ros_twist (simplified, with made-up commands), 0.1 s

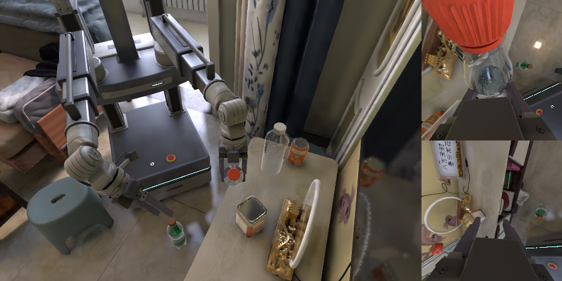R 683 -39 196, 31 50 -81, -58 -58 -58, 52. L 633 196 155, 19 -6 -98, -39 -92 -2, 53. Camera 1020 2 809, -64 21 -74, 36 93 -4

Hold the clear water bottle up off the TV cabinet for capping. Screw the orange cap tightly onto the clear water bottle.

right_twist: {linear: {x: 0.005, y: -0.078, z: 0.010}, angular: {x: -0.41, y: -0.49, z: -0.21}}
right_gripper: {position: 0.052}
left_twist: {linear: {x: 0.015, y: 0.096, z: 0.029}, angular: {x: -0.03, y: -0.45, z: 1.29}}
left_gripper: {position: 0.048}
